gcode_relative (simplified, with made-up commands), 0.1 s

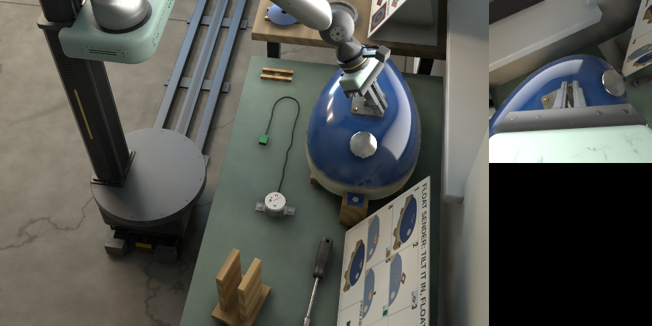R 747 -243 231, 53 -21 -82, -36 -93 0, 9. Camera 680 -1315 1399, -14 59 -80, 98 19 -4

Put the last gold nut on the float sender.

G91 G1 X0.5 Y0.7 Z-0.5 A0.0 B0.1 C-6.4 S6.4
